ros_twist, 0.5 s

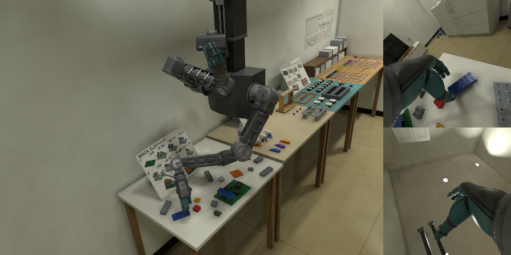R 396 159 1603, 11 -41 91, 63 73 25, 96, tips 15 -12 123, 21 106 124, 4 106 125, -13 107 122. L 587 80 824, -1 0 -100, -50 -86 1, 52, tips 15 -13 125, 24 -81 126, 7 -80 125, -10 -40 66. Base. Camera 1350 999 1862, -62 -65 -44, -68 73 -11

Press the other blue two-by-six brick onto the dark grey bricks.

right_twist: {linear: {x: 0.000, y: 0.000, z: 0.000}, angular: {x: 0.00, y: 0.00, z: 0.00}}
right_gripper: {position: 0.096}
right_thumb: {thumb_x: 0.000, thumb_y: 0.000, thumb_z: 0.000}
right_index: {index_x: 0.000, index_y: 0.000, index_z: 0.000}
right_middle: {middle_x: 0.000, middle_y: 0.000, middle_z: 0.000}
right_ring: {ring_x: 0.000, ring_y: 0.000, ring_z: 0.000}
left_twist: {linear: {x: 0.030, y: -0.012, z: -0.016}, angular: {x: 0.01, y: -0.01, z: 0.16}}
left_gripper: {position: 0.053}
left_thumb: {thumb_x: 0.000, thumb_y: 0.000, thumb_z: 0.000}
left_index: {index_x: 0.000, index_y: 0.000, index_z: 0.000}
left_middle: {middle_x: 0.000, middle_y: 0.000, middle_z: 0.000}
left_ring: {ring_x: 0.000, ring_y: 0.000, ring_z: 0.000}
cmd_vel: {linear: {x: 0.000, y: 0.000}, angular: {z: 0.000}}
